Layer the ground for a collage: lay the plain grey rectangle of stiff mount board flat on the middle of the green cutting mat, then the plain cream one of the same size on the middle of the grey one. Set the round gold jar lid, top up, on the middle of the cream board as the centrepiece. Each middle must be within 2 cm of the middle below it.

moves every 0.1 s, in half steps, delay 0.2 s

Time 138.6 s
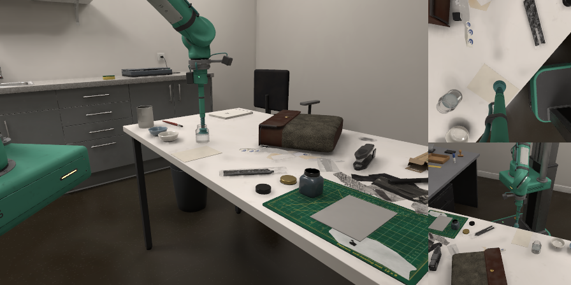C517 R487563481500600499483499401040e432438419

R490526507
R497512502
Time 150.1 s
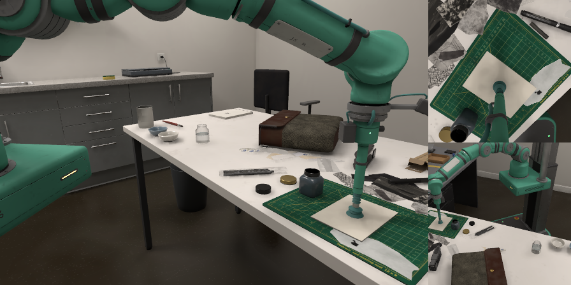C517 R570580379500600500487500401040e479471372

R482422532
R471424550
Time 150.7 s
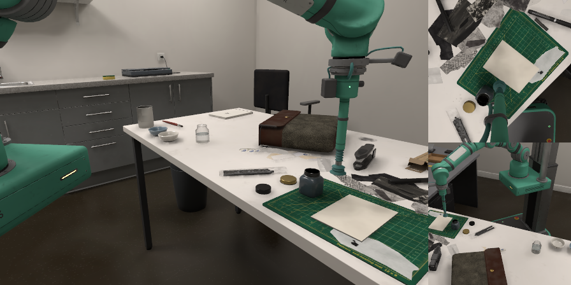C517 R562561395501600500488500401040e471455379

R453498587
R455504580
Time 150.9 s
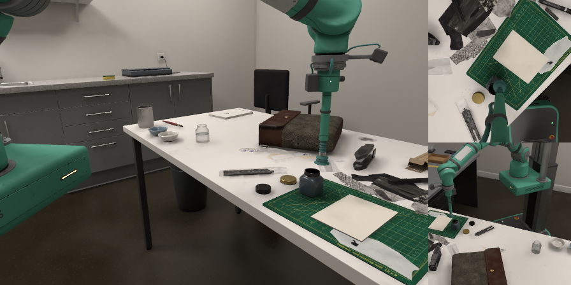C517 R557560405501600500488500401040e468452384

R463508566
R472512552
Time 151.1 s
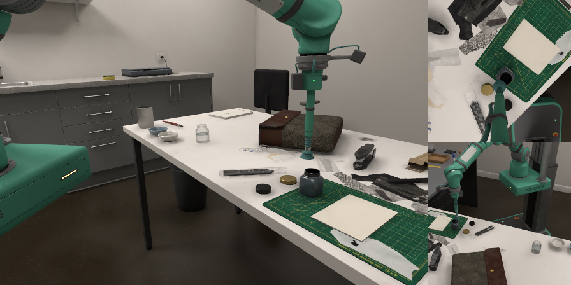C517 R553560412501600499488500401040e466451386

R482516532
R489514519
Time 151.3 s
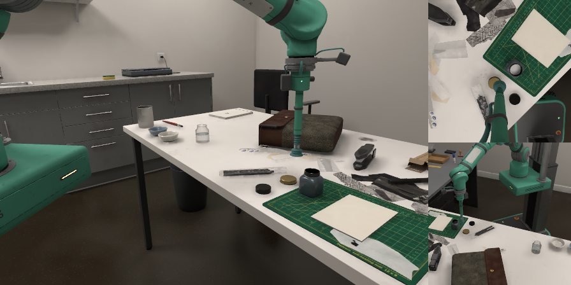C517 R549562420501600499487500401040e464450391

hold
R497500500
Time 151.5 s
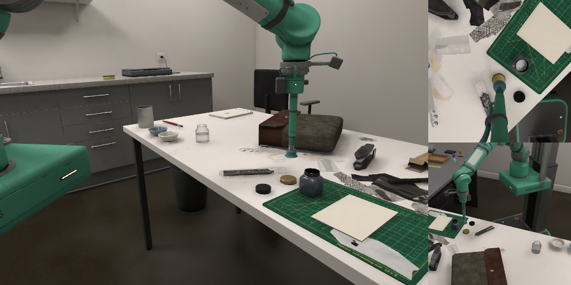C517 R548564422500600500488500401040e464450392

hold
hold
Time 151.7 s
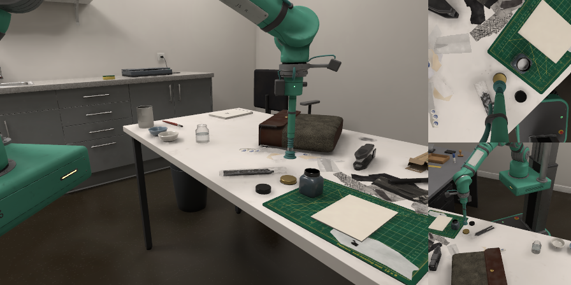C517 R548565423500600500488500401040e464451393

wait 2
R498496497
R498494497
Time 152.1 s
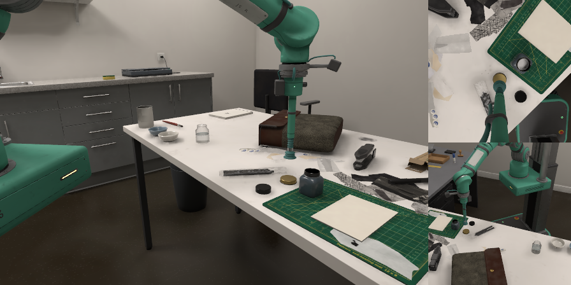C517 R548565423500600500488500401040e464451393

hold
hold
hold
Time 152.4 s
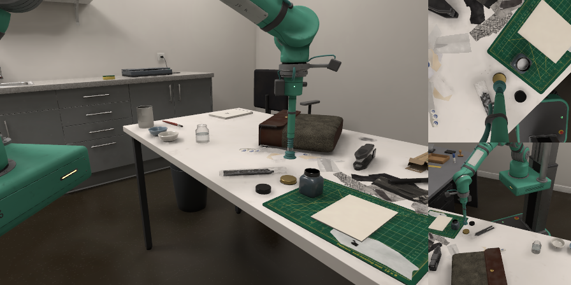C517 R548564423500600500488500401040e464450393

R499508498
R497520500
R496534498
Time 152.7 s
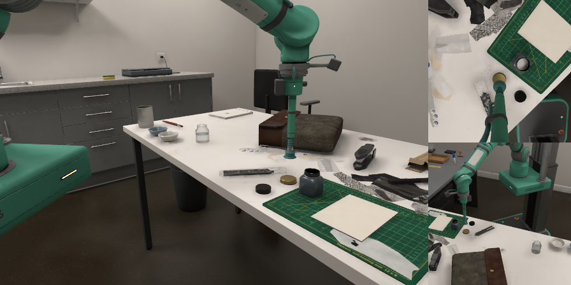C517 R548565423500600500488500401040e464451393

R496542498500500500500
R497542500
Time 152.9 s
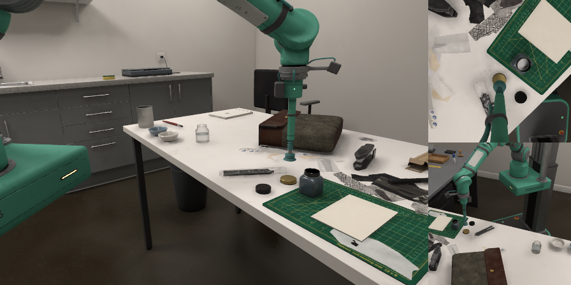C517 R548568423500600500487500401040e465452393

R500536500
R499530498
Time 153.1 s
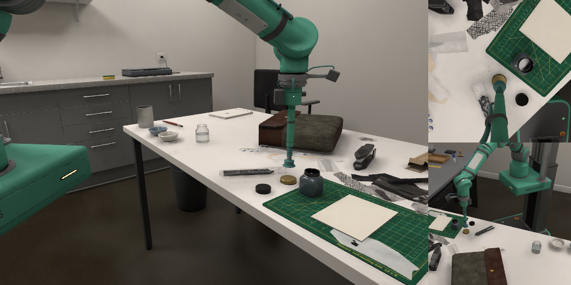C517 R547573423500600500487500401040e466455393

R496526498500500500460
R499516498
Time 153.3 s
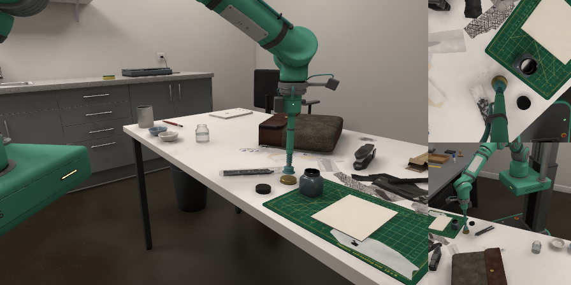C517 R547577423500600500488500401040e467457394

R499510498
hold
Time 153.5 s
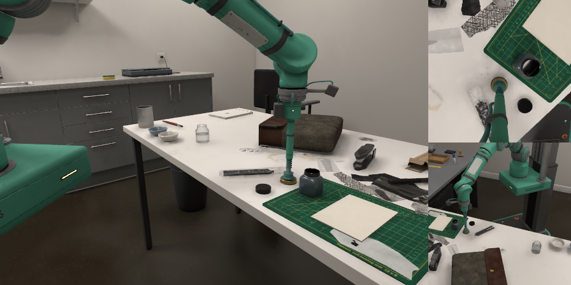C517 R547579423500600500488500401040e467458394

hold
hold
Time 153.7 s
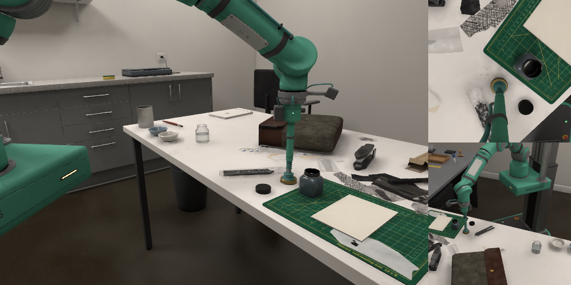C517 R548581423500600500488500401000e467459394

hold
R500500500
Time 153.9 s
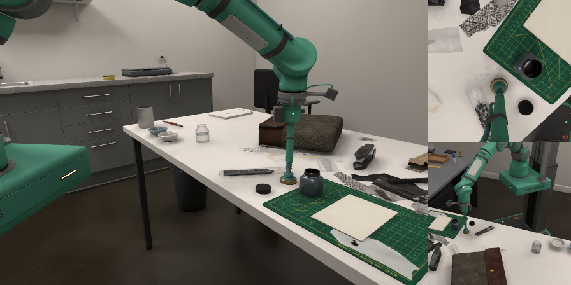C517 R547581423500600500487500401000e467459394

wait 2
R500486500
R499470498
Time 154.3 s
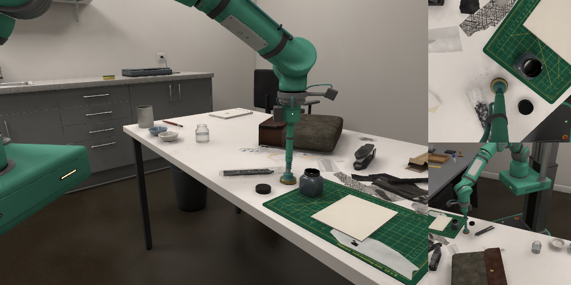C517 R547581423500600499487499401000e467459394

R502448496
R505432491
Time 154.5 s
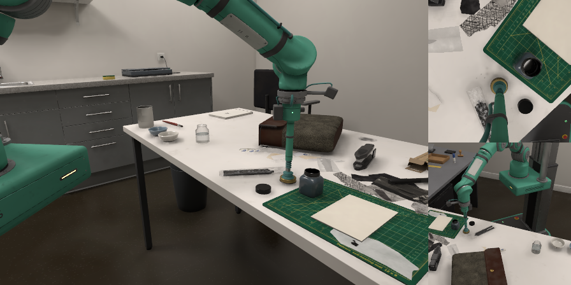C517 R547578423500600499487499401000e467457394

R511416479
R519410463
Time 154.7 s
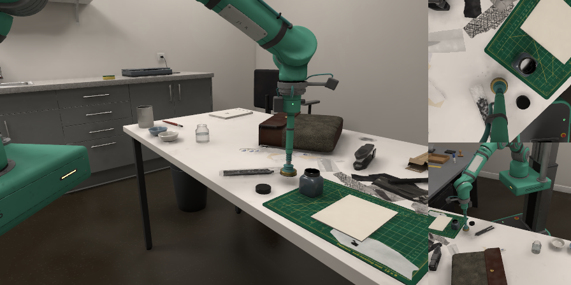C517 R547573422500600500488500401000e466455394

R529422442
R540440427
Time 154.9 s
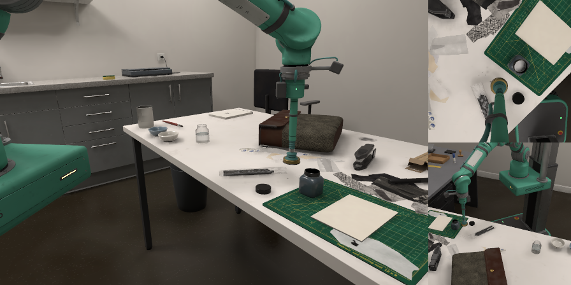C517 R549561418500600500487500401000e464449390

R545466415
R548484408
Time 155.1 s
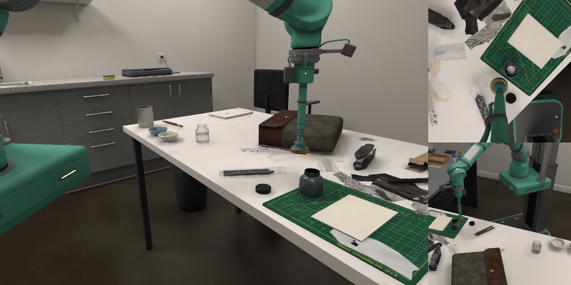C517 R554554410500600500487500401000e465448386

R549500407
R549512409
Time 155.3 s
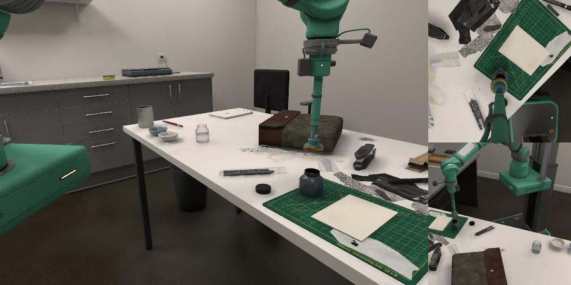C517 R559552400499600500488500401000e468450382

R544530416
R538544428
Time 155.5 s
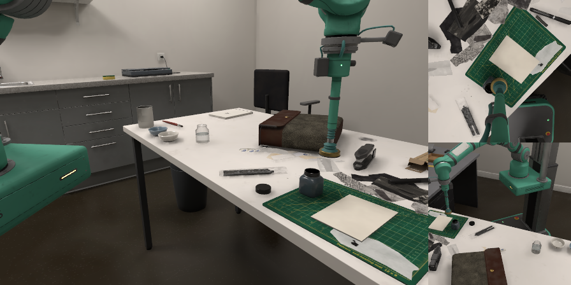C517 R564553390499600500487500401000e472455377

R526552452
R515552473
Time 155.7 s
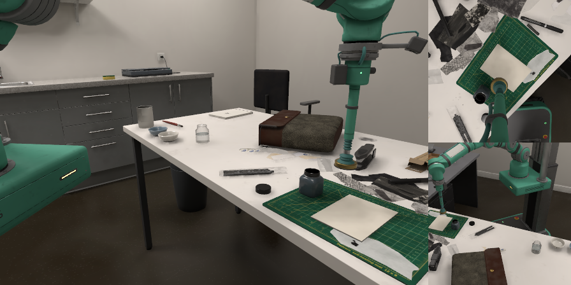C517 R568558382499600500487500401000e475460373

R507540487
R502528493
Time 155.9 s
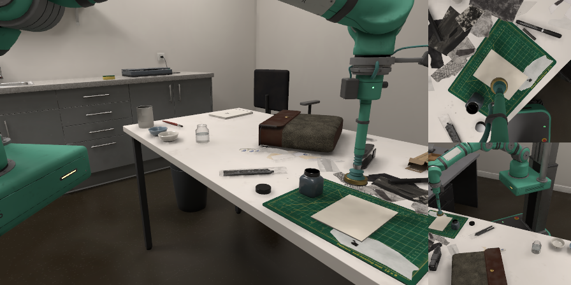C517 R570564379499600500487499401000e477464372

R502512499
R500504500502500499500
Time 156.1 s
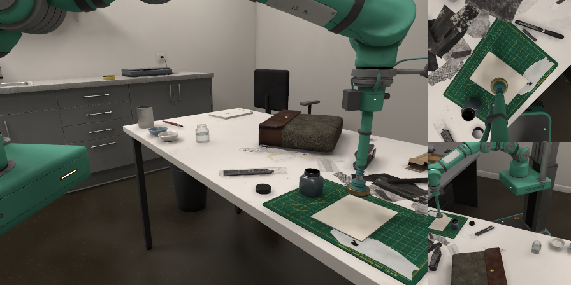C517 R570568378500600499487499401000e478466372

hold
hold
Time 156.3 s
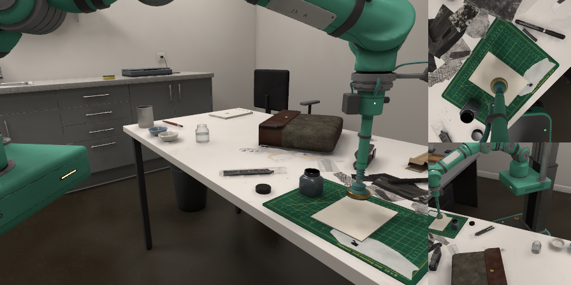C517 R570568378500600500487500401000e478466371

hold
hold
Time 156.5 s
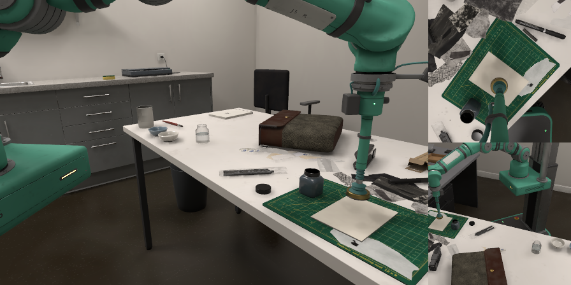C517 R570568378500600500487500401000e478466371

hold
R501500502
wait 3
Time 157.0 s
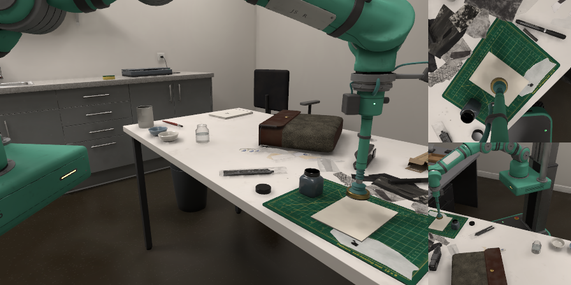C517 R570568379500600500487500401000e478466372

R502510499
R500522497
R500532497
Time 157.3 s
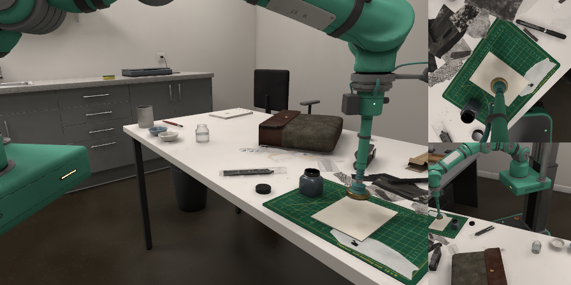C517 R570569379500600500487500401000e478467372

R502534499
R502532499
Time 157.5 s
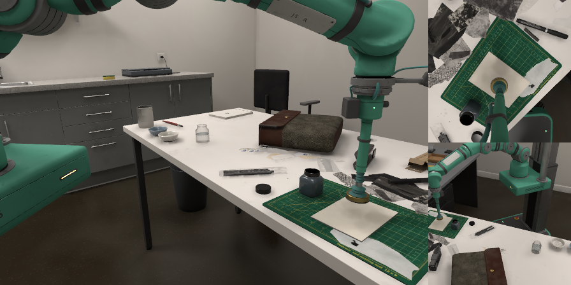C517 R570572378500600500487500401000e479469372

R502526499
R499518498
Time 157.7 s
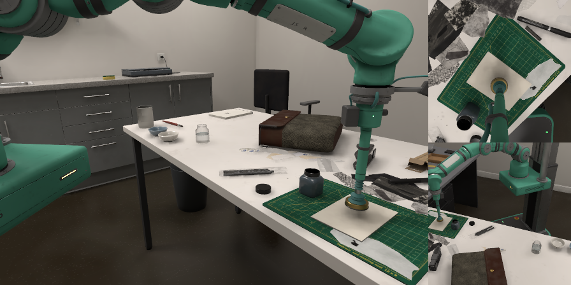C517 R571576378500600500487500401000e479471372

R499512498500500500530
R500504500
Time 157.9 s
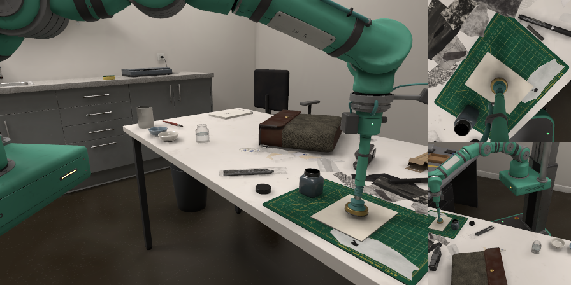C517 R571579378500600500487500401000e480472372

hold
hold
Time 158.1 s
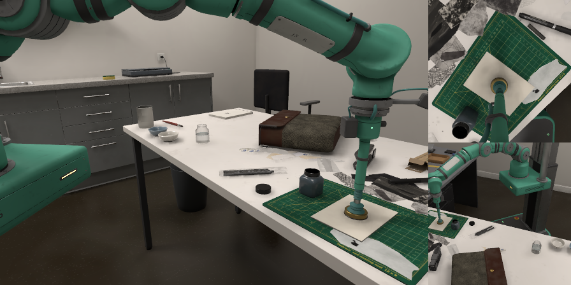C517 R570579378500600499487499401000e480472372

hold
hold
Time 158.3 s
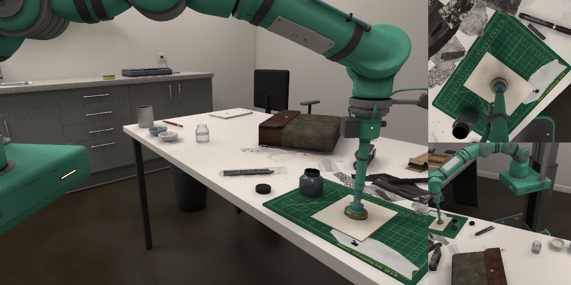C517 R571580378500600500487500401040e480472372

hold
hold
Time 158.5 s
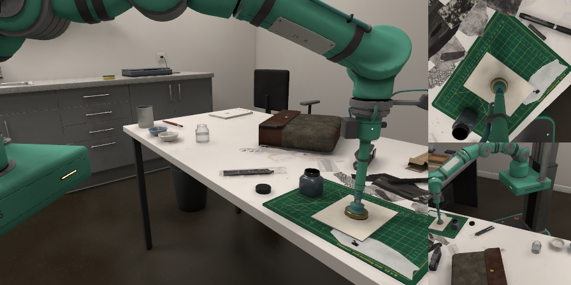C517 R571580378500600500487500401040e480472372

R497486500
R497470500
R497448500
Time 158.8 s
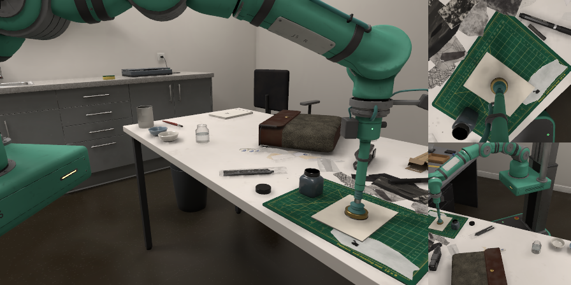C517 R571579378500600500487500401040e479471372

R494430499
R483412498
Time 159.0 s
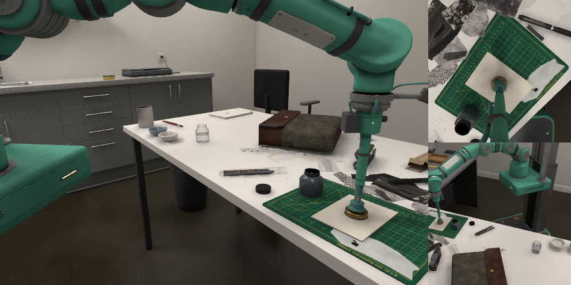C517 R571574378500600500487500401040e479469372

R469406496
R454416495
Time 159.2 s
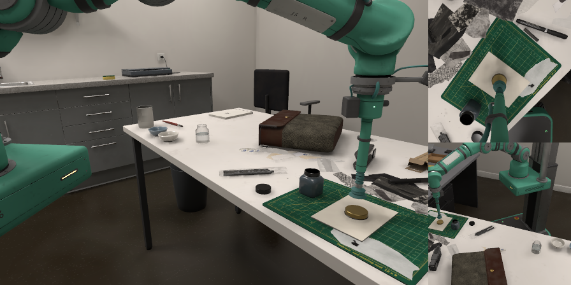C517 R569565378500600500487500401040e476462371

R442432494
R438446495
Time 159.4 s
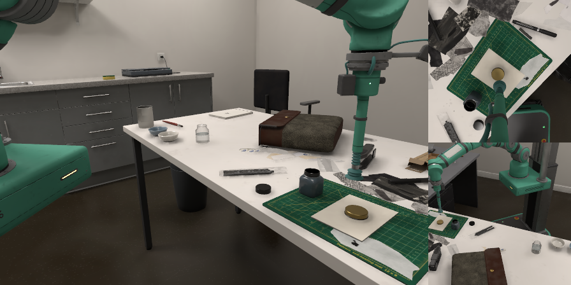C517 R565555378501600500487500401040e471453371

R435456494
R442470494
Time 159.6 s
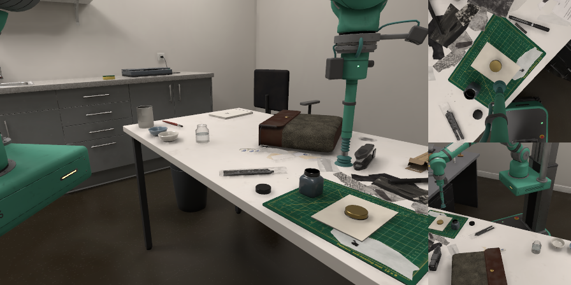C517 R560551378501600500487500401040e468449371

R456480496
R473490498
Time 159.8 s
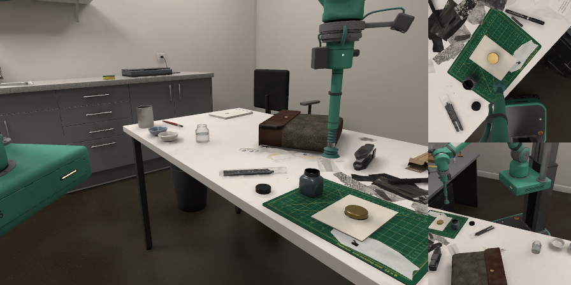C517 R551546377501600500487500401040e460438370

R489494499
hold
